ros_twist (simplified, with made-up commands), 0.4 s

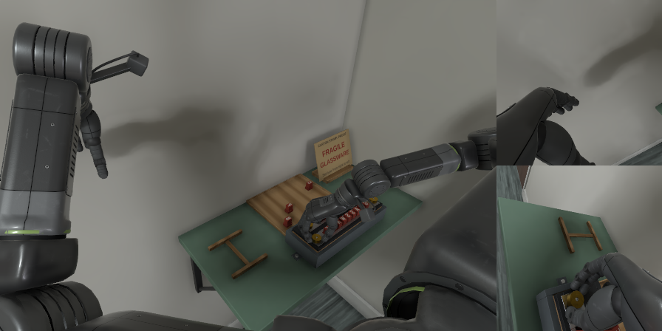R 367 -155 78, -1 -1 -100, 71 70 -2, 24, tips 15 27 125, 24 66 126, 6 66 125, -10 40 66, -21 39 59. L 555 288 414, 0 0 -100, -100 0 0, 96, tips 15 12 123, 21 -106 124, 4 -106 125, -13 -107 122, -28 -104 102. Base. Camera 18 349 704, 66 -51 -56, -61 -79 0

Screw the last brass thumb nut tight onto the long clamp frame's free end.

right_twist: {linear: {x: 0.003, y: 0.001, z: 0.001}, angular: {x: 0.01, y: -0.02, z: 0.86}}
right_gripper: {position: 0.024}
right_thumb: {thumb_x: 0.000, thumb_y: 0.000, thumb_z: 0.000}
right_index: {index_x: 0.000, index_y: 0.003, index_z: 0.000}
right_middle: {middle_x: 0.000, middle_y: 0.000, middle_z: 0.000}
right_ring: {ring_x: 0.000, ring_y: 0.000, ring_z: 0.000}
right_little: {little_x: 0.000, little_y: 0.000, little_z: 0.000}
left_twist: {linear: {x: 0.002, y: -0.001, z: 0.000}, angular: {x: 0.00, y: 0.00, z: 0.00}}
left_gripper: {position: 0.096}
left_thumb: {thumb_x: 0.000, thumb_y: 0.000, thumb_z: 0.000}
left_index: {index_x: 0.000, index_y: 0.000, index_z: 0.000}
left_middle: {middle_x: 0.000, middle_y: 0.000, middle_z: 0.000}
left_ring: {ring_x: 0.000, ring_y: 0.000, ring_z: 0.000}
left_little: {little_x: 0.000, little_y: 0.000, little_z: 0.000}
cmd_vel: {linear: {x: 0.000, y: 0.000}, angular: {z: 0.000}}
